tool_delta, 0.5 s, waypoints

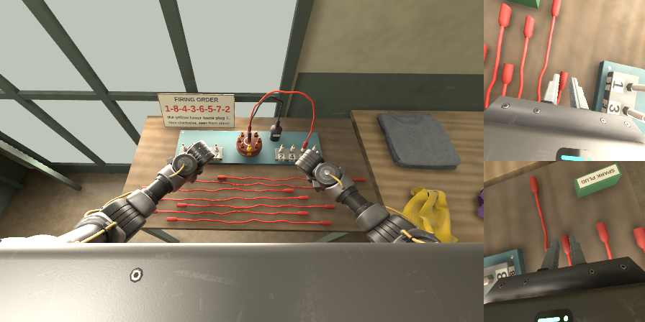R 350 773 333, 57 82 -4, -7 0 -100, 21. L -244 774 372, -50 87 2, 3 0 100, 21. Base. Head 0 60. Camera 818, 0 87 50, 100 0 0

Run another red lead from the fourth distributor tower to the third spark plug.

R483500522499500501500 L487499523499500502500 B500500500
